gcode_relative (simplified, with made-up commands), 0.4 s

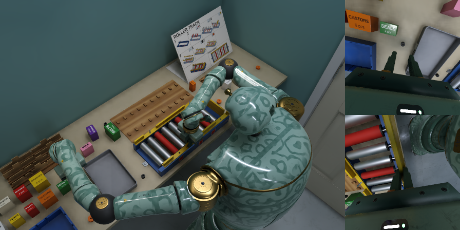R 315 34 992, 0 0 -100, -100 -1 0, 7. L 521 494 976, 0 1 -100, 1 -100 -1, 32. Base. Camera -162 599 2134, 45 -43 -79, -68 -73 1

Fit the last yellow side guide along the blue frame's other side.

T1 G91 G1 X-0.2 Y-0.4 Z-8.4 A0.0 B0.0 C0.0 S0.2
M100 (base) 0.8 -0.8 -0.1
